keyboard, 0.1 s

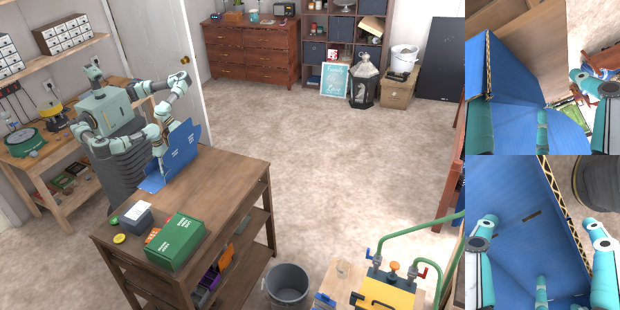R -554 1202 1568, 5 100 -5, 1 5 100, 142, tips 0 -81 147, 63 39 149, -74 39 145. L -420 1149 1712, 57 78 -27, 43 0 90, 91, tips 0 54 147, 44 -27 147, -47 -28 147. Base. Camera 2053, -8 60 80, 99 13 0

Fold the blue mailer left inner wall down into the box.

R> x14 L> f4 j1 x17
